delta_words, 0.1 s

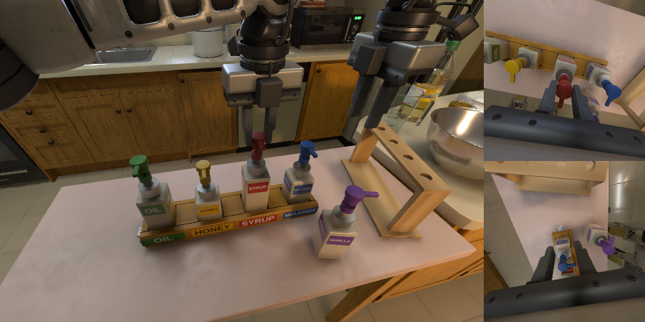R 219 169 329, 0 100 0, 25 0 -97, 34. L 29 201 309, 0 100 0, 97 0 22, 26. Base. Camera 425, 0 64 77, 100 0 0

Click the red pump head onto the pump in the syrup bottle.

R away 1 tipaway 0 L down 19 near 1 tipaway 0 close 8 B500500500
